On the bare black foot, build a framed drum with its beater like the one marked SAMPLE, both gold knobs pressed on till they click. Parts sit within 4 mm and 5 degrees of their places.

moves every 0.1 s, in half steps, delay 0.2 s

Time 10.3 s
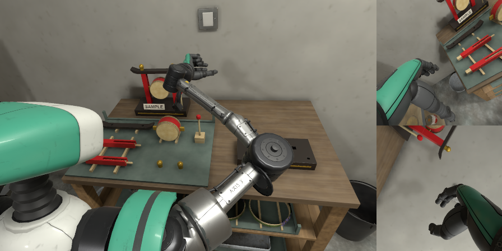C537 R511589445584528547451502587047t515516624i524577625m506577625r490540566l478539559e537599343 L361601388500600499485499401096t515512623i521394624m504394625r488393622l472396602e297595320

R485558487490528577500e496510506
R485550485487528571500e497510503
R485542485487528565500e497510503
R483536486488526558500e499510503
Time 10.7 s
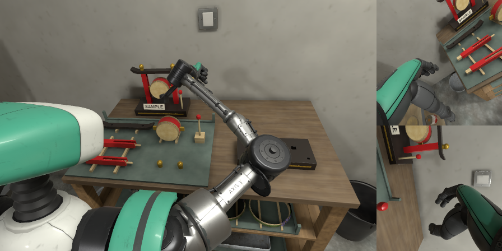C537 R508602442564570531469487594047t515516624i524577625m506577625r490540566l478539559e536601345 L361601388500600499485499401096t515512623i521394624m504394625r488393622l472396602e297596320

R483532486488526551500e499510503
R484524488489524544500e498508501
R485518487488522538500e498506501 Le499500503
R488514488490520533500e500504500
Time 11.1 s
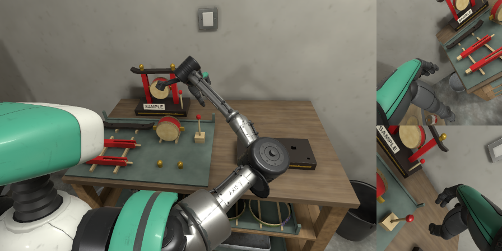C537 R503612438528595512497489599047t515516624i524577625m506577625r490540566l478539559e535603345 L361601388500600499485499401096t515512623i521394624m504394625r488393622l472396602e297596320

R490514491491516528500
R490508493492512521500
R493504494494510516500
R496502495498506510500
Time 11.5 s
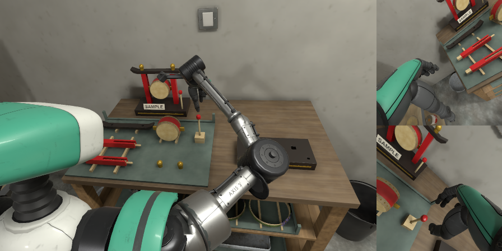C537 R500616435506600502512497599047t515516624i524577625m506577625r490540566l478539559e535604345 L361601388500600499485499401096t515512623i521394624m504394625r488393622l472396602e297596321

R498500496500502504500
hold
R500500500
hold
